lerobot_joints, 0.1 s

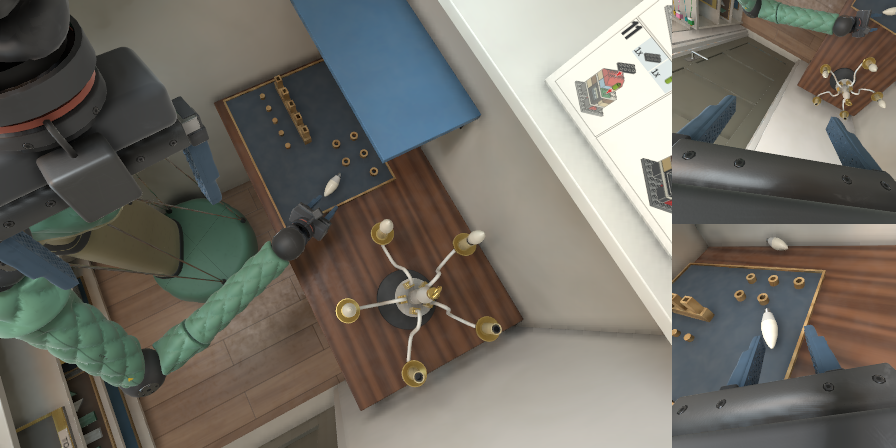R joints 0 29 -29 116 40 -45 164, 634 -72 127, 56 63 -54, 75 -66 -1, 49. L joints 124 1 -71 90 126 -89 43, 463 -316 933, -6 -28 -96, 83 51 -20, 110. Torso joints 916. Base. Camera 601 -399 1215, 5 24 -97, 99 -11 2
{"right_j1.pos": 0.2, "right_j2.pos": 28.6, "right_j3.pos": -28.6, "right_j4.pos": 116.3, "right_j5.pos": 39.5, "right_j6.pos": -44.6, "right_j7.pos": 163.6, "right_grip.pos": 44, "left_j1.pos": 123.8, "left_j2.pos": 1.4, "left_j3.pos": -71.3, "left_j4.pos": 90.3, "left_j5.pos": 125.6, "left_j6.pos": -89.2, "left_j7.pos": 42.7, "left_grip.pos": 100, "t1.pos": 916.2, "forward.pos": 0.0, "left.pos": 0.0, "turn_left.pos": 0.0}

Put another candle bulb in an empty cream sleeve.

{"right_j1.pos": -1.8, "right_j2.pos": 21.7, "right_j3.pos": -28.0, "right_j4.pos": 111.8, "right_j5.pos": 38.3, "right_j6.pos": -41.5, "right_j7.pos": 157.0, "right_grip.pos": 44, "left_j1.pos": 123.9, "left_j2.pos": 1.4, "left_j3.pos": -71.2, "left_j4.pos": 90.2, "left_j5.pos": 125.6, "left_j6.pos": -89.3, "left_j7.pos": 42.7, "left_grip.pos": 100, "t1.pos": 915.4, "forward.pos": 0.0, "left.pos": 0.0, "turn_left.pos": 0.0}
